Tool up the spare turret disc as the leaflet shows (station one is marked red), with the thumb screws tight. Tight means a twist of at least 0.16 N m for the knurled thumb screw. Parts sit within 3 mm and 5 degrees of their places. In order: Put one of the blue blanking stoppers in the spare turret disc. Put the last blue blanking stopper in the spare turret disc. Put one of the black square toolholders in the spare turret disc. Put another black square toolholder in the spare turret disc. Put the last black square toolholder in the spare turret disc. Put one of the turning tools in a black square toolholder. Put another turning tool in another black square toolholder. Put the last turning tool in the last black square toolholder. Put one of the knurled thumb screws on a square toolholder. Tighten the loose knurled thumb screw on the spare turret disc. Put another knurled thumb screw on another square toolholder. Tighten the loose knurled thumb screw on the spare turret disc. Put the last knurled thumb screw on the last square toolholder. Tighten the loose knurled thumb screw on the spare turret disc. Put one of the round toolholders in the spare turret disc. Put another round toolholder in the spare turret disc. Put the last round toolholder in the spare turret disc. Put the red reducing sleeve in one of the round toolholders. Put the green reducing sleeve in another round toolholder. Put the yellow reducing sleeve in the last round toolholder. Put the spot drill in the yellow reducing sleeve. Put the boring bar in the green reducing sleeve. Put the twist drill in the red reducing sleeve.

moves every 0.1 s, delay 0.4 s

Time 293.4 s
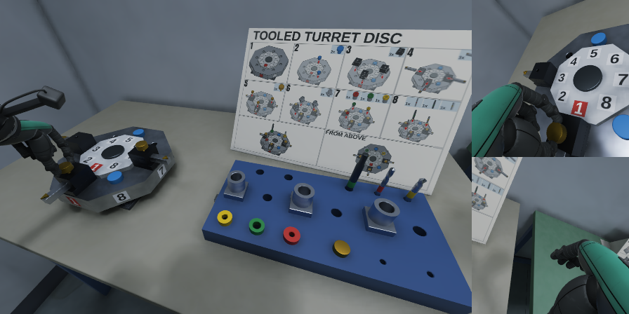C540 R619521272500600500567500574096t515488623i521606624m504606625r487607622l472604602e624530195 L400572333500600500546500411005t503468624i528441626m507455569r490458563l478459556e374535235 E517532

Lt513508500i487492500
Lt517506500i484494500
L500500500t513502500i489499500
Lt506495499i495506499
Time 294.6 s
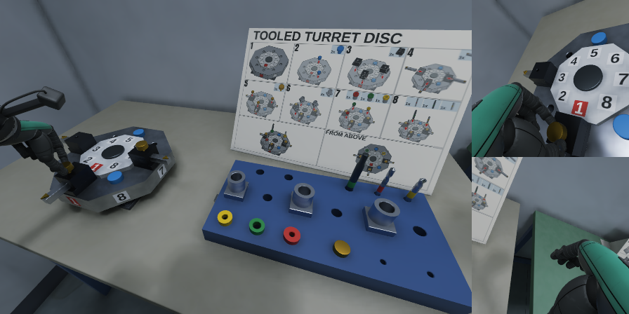C540 R619521272500600500567500574096t515488623i521606624m504606625r487607622l472604602e625530195 L400572333500600500546500411013t517473624i516436626m507455569r490458563l478459556e374535234 E517532

Lt497483497i502514496
Lt499484498i501515497
Lt501484498
Lt496498500i503502500
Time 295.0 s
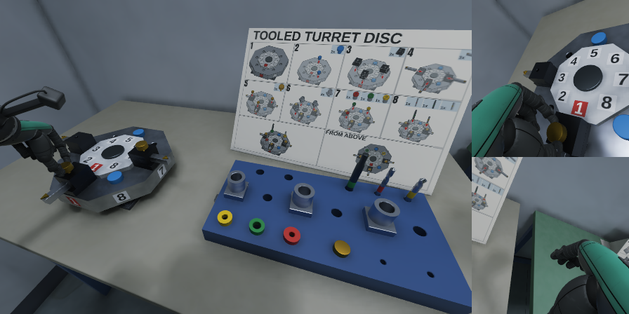C540 R619521272500600500567500574096t515488623i521606624m504606625r487607622l472604602e624530195 L400572333500600500546500411011t510472624i522437626m507455569r490458563l478459556e374535234 E517532

Lt495501499i504498499
Lt497502499i503497499
Lt502505500i498494500
Lt510508500i490492500
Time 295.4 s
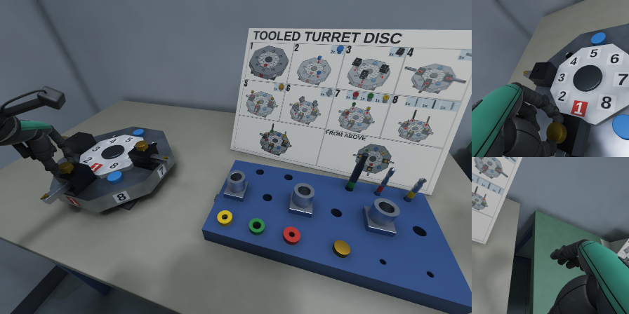C540 R619521272500600500567500574096t515488623i521606624m504606625r487607622l472604602e624530195 L400572333500600500546500411004t503467624i529441626m507455569r490458563l478459556e374535235 E517532

Lt516508500i485493500
Lt515504500i486497500
Lt509498500i492503500
Lt503490499i498510499
